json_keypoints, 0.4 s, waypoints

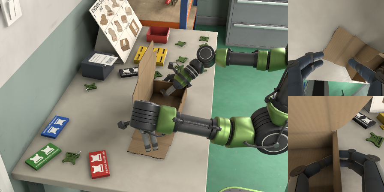R 523 -168 20, 75 -6 -66, -1 -100 7, 5, tips 0 -12 129, 12 12 130, -12 10 130. L 488 173 72, -5 -28 -96, 44 -87 23, 59, tips 0 38 138, 12 -37 139, -12 -38 141. Base. Camera 278 985 868, 21 -77 -60, -97 -26 -1
{"right": {"points": [433.1, -161.5, 99.8, 523.0, -155.7, 19.6, 522.7, -181.0, 21.4], "thumb": [0.0, -11.7, 128.6], "index": [11.5, 11.6, 129.8], "middle": [-11.5, 10.0, 129.9]}, "left": {"points": [494.0, 206.5, 187.1, 505.8, 139.0, 81.0, 471.2, 207.5, 62.9], "thumb": [0.0, 38.3, 137.6], "index": [11.5, -36.9, 139.1], "middle": [-11.5, -38.4, 140.9]}, "base": [0.0, 0.0, 0.000]}

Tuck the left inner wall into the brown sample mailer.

{"right": {"points": [430.4, -160.3, 92.4, 522.2, -157.5, 14.5, 521.8, -178.2, 16.0], "thumb": [0.0, -7.3, 125.7], "index": [11.5, 8.9, 128.1], "middle": [-11.5, 7.5, 128.3]}, "left": {"points": [497.5, 184.5, 152.6, 495.6, 141.6, 35.9, 496.9, 206.8, 30.2], "thumb": [0.0, 30.3, 131.0], "index": [11.5, -31.1, 134.0], "middle": [-11.5, -31.3, 134.2]}, "base": [0.0, 0.0, -0.001]}
